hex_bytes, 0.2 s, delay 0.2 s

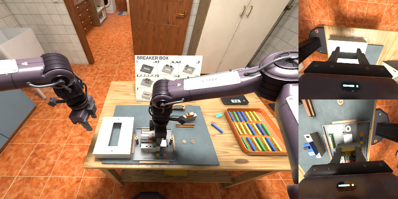R 47 565 270, 0 100 -7, -1 -7 -100, 42. L -256 478 297, 0 100 0, 2 0 100, 54. Base. Camera 651, 0 74 67, 100 0 0

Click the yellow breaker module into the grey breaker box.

7FE81082C83D7FB802B477FE7FC7FD800800800824800800800
